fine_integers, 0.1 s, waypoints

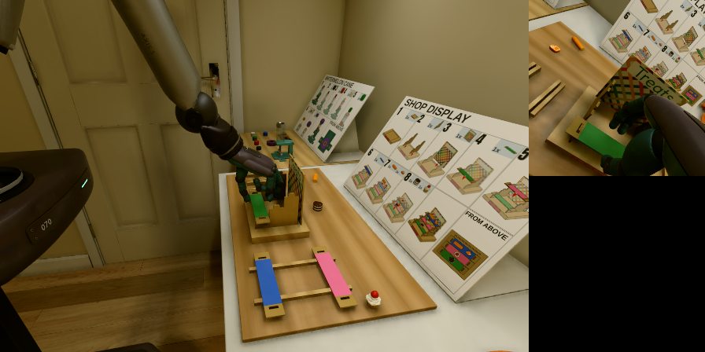R 473 162 75, 1 3 -100, 100 1 1, 36, tips 15 21 124, 24 72 126, 7 73 125, -10 41 66, -22 39 59. Base. Camera 388 -365 392, 17 88 -45, 98 -19 0
47268,16211,7515,-22045,-22177,-479,3642,1493,2116,12446,2383,7243,12568,661,7273,12538,-969,4062,6597,-2167,3892,5941,0,0,0

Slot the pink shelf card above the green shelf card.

48944,12665,16406,-22135,-22119,-368,3659,1504,2094,12446,2379,7212,12565,655,7191,12531,-971,4068,6608,-2149,3884,5937,48,0,1
